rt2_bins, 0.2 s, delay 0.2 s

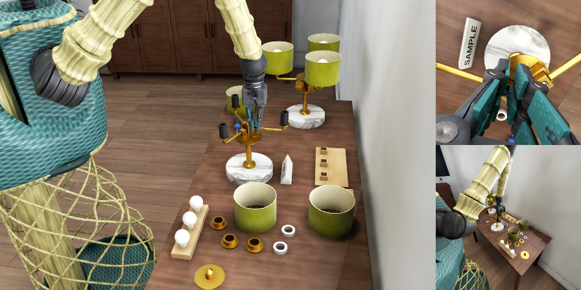R 640 -299 225, 1 1 -100, -81 59 0, 9. Base. Camera 0 -1370 937, 35 77 -53, 89 -46 -7

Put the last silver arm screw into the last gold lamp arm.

0 128 128 128 128 128 128 254 128 128 128
